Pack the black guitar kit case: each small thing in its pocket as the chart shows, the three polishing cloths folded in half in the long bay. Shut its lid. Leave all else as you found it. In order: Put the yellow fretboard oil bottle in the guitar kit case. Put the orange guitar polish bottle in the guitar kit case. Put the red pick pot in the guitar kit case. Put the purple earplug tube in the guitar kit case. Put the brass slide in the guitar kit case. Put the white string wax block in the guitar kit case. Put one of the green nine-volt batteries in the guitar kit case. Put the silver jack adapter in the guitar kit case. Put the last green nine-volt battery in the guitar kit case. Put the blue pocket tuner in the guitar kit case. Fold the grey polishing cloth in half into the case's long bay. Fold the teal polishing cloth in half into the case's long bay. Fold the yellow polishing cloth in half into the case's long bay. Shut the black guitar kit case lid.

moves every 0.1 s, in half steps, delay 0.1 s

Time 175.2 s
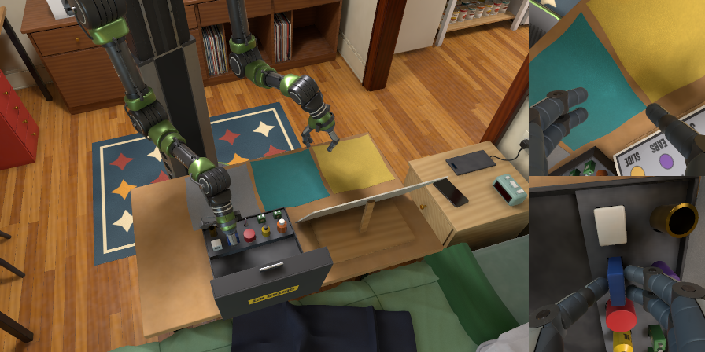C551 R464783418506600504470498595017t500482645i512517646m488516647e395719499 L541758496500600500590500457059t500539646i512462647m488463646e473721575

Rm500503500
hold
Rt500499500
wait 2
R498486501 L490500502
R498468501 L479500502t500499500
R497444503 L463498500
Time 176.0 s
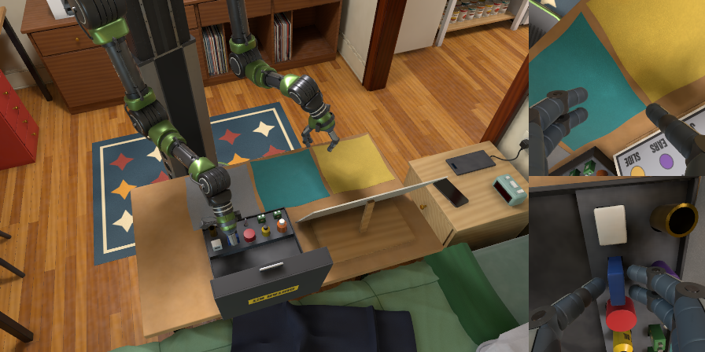C551 R464782418506600504470498595022t500479645i512519647m488519647e395719499 L540758496500600500590500457059t500539646i512462647m488463646e473721575

R495428504i500501500m500501500 L452498500i500501500m500501500
R490420513500498500500 L436496498500502500500
R481420523499496498500t500498500i500502500m500502500 L424494499m500501500
R467436542499494498500i500502500 L410494496502506499500t500496500i500503500m500503500
R454454556499494498500t500497500i500503500m500503500 L403494497504508498500t500498500m500502500
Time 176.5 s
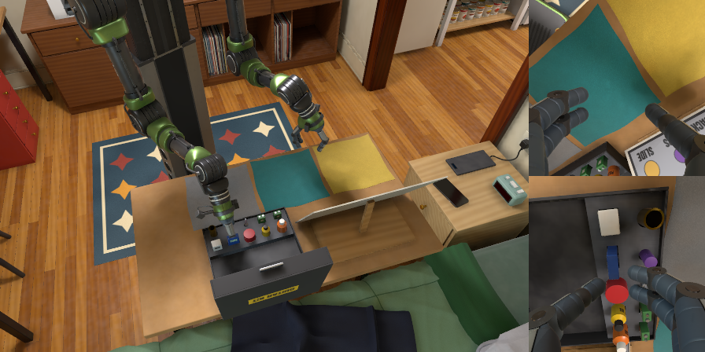C551 R463767421507600504469499595024t500479645i512520647m488520647e392720502 L528757496501600500590499456058t500538646i512463647m488463646e468721580

R446470568501494497500 L399494497506510498500t500496500m500503500
R443478571501492497500t500497500i500503500m500503500 L399494497506510498500t500499500i500502500
R441482572501492497500 L398492495506510498500t500496500i500503500m500503500
R443482571501492497500t500497500i500503500m500503500 L398494495506510498500t500499500i500501500m500501500
R441482572501492497500 L398494495506512498500t500496500i500503500m500503500
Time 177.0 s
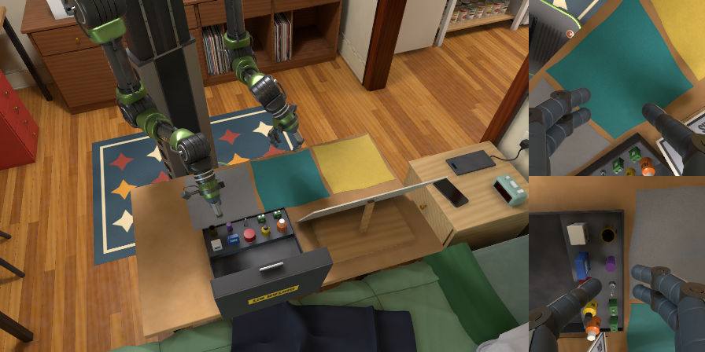C551 R451760435509600504464499593032t500475645i512524647m488524647e380721516 L507755495503600504586499449050t500534646i512466647m488467647e466721585

R441482572501492497500t500497500i500503500m500503500 L397494497506512498500t500499500i500501500m500501500
R440482575501492497500 L397494497506510498500
R442482574501492497500t500497500i500503500m500503500 L397494497506510498500t500499500i500501500
R441482572501492497500 L398492495506510498500t500500499m500501500
R442482569501494497500t500498500i500503500m500502500 L401494496506510498500t500499500
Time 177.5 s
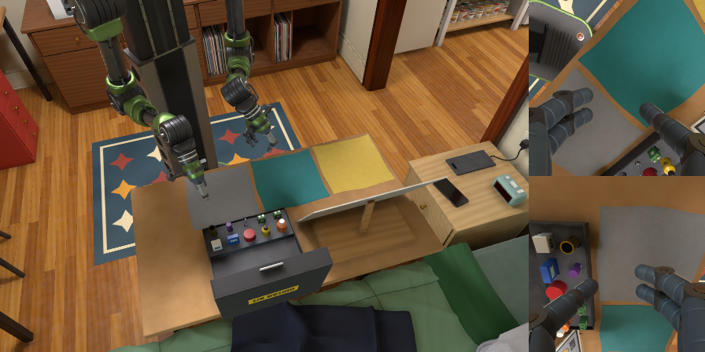C551 R440756449510599505459500591038t500472645i512527647m488527647e369720527 L487754494506600507582499443047t500532646i512468647m488468647e466721585

R447484565501494497500i500502500 L410494496506510498500t500496499i500503499m500503499
R455486558501494497500t500499500m500502500 L421496498504508500500t500500501i500501500m500501500
R466490544t500499500 L439496499504506500500t500497500i500503500m500503500
R476494532 L457498501503504501500t500501500i500501500m500500501
R486498519500498500500 L477500501
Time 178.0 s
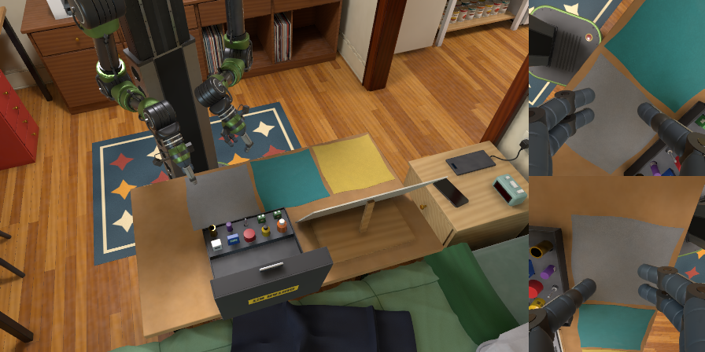C551 R430752462512599506455500589043t500470645i512530647m488530647e358715541 L469752493509599510578499438043t500530646i512470646m488470646e466721581

L490502502
hold
Li500499500
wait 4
R502504504
hold
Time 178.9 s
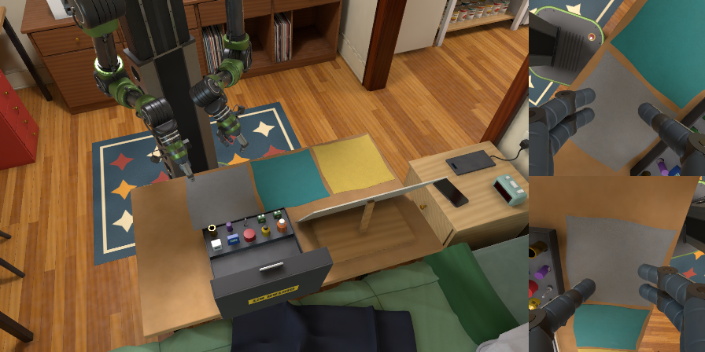C551 R428752464512599506454500589043t500469645i512530647m488530647e356714543 L466752493508599511578500437044t500531645i512470646m488469647e465721580

hold
hold
B500501499
B504505491
B510514476
